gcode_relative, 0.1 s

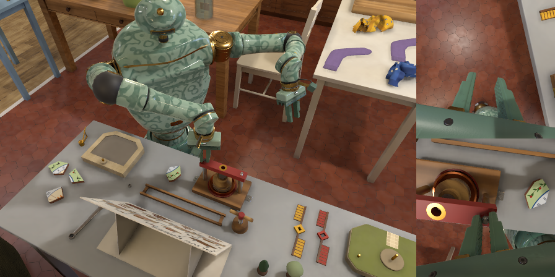R 472 -7 151, 0 0 -100, -50 -87 0, 12. L 474 373 202, 34 8 -94, 21 -98 0, 30. Base. Camera 1106 -294 1008, -61 29 -73, 44 90 -1

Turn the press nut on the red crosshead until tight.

T1 G91 G1 X0.0 Y0.0 Z0.0 A0.1 B-0.1 C-0.3 S24.0
